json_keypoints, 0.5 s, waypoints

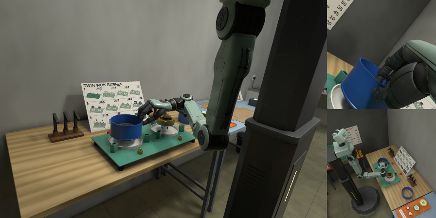R 455 59 152, 24 60 -76, 24 73 65, 3, tips 21 48 148, 28 72 150, 5 69 147, -13 48 80. Base. Camera -247 589 503, 70 -65 -30, -66 -75 10
{"arm": {"points": [426.9, -12.9, 243.6, 452.5, 50.9, 144.5, 457.9, 67.8, 159.5], "thumb": [20.9, 48.0, 147.7], "index": [28.3, 71.8, 149.5], "middle": [4.5, 68.7, 147.3], "ring": [-13.3, 48.1, 79.6]}, "base": [0.0, 0.0, 0.000]}

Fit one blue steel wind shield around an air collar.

{"arm": {"points": [426.8, -3.2, 228.1, 452.8, 55.6, 126.3, 457.5, 70.9, 138.3], "thumb": [21.2, 58.1, 143.5], "index": [27.8, 64.3, 147.0], "middle": [5.2, 61.7, 143.2], "ring": [-13.4, 48.1, 79.7]}}
